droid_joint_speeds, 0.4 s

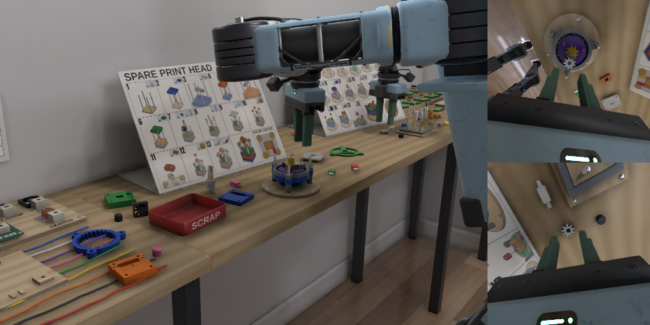R joints 92 62 -87 75 -94 76 -65, 515 -492 49, 1 0 -100, -98 21 -1, 35. L joints 101 29 -91 109 -98 88 -39, 425 93 119, 0 1 -100, 87 -49 0, 33. Torso joints 466. Base. Camera -245 1047 429, 63 -71 -30, -75 -67 0

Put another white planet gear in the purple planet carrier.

[-0.14, -0.08, -0.02, -0.14, -0.01, -0.16, -0.05, 0.68, 0.00, 0.00, 0.00, 0.00, 0.00, 0.00, 0.00, 0.70, 0.000, 0.000, 0.000, 0.000]
